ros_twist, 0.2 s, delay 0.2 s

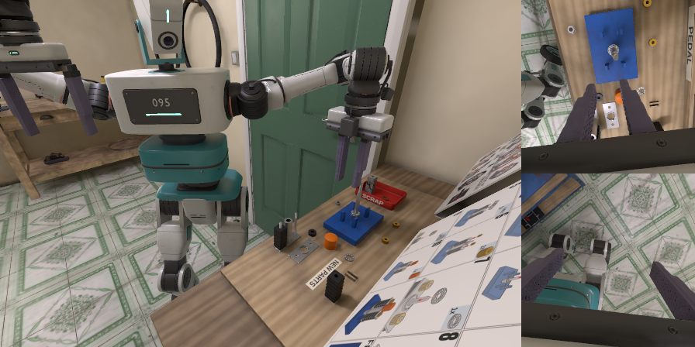R 304 -165 1158, 0 0 -100, 0 -100 0, 128. L 263 490 1014, 0 0 -100, 73 69 0, 34. Camera 784 307 1309, -88 -6 -48, -5 100 -2

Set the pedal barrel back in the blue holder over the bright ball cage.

right_twist: {linear: {x: 0.000, y: 0.000, z: 0.000}, angular: {x: 0.00, y: 0.00, z: 0.00}}
right_gripper: {position: 0.128}
left_twist: {linear: {x: 0.079, y: -0.206, z: -0.047}, angular: {x: -0.01, y: -0.01, z: 0.02}}
left_gripper: {position: 0.034}
